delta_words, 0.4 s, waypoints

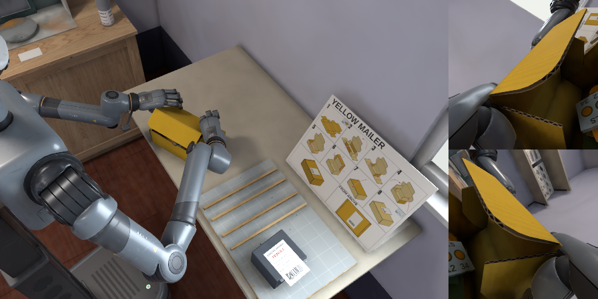R -44 1063 865, 13 76 63, -30 -58 76, 46, tips 17 16 124, 26 78 124, 6 79 124, -15 78 121. L -190 1061 960, 53 76 37, -81 58 -2, 46, tips 17 -16 123, 26 -78 124, 6 -78 125, -15 -79 121. Base. Camera 2019, 0 81 59, 100 0 0

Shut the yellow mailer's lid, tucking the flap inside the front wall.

R left 2 up 70 near 22 cw 1 open 12t500494500i500505500m500505500r499505500 L right 1 down 1 away 1 tipaway 0 open 1t499500501i500500500r500500500 B500500500
